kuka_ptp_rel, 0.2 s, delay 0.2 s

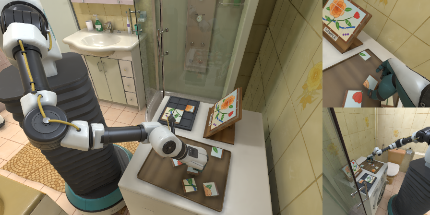R joints -17 60 83 45 -32 41, 384 -609 53, 12 13 -98, 84 -54 3, 38, tips 15 10 124, 15 83 126, 6 44 74, -10 41 66, -22 39 60. Torso joints 445. Base. Camera 108 -892 674, 34 67 -66, 88 -48 -4

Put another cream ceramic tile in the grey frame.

PTP_REL {A1 -0.51, A2 2.04, A3 -4.09, A4 14.37, A5 0.74, A6 -16.19}
GRIP(38.3)
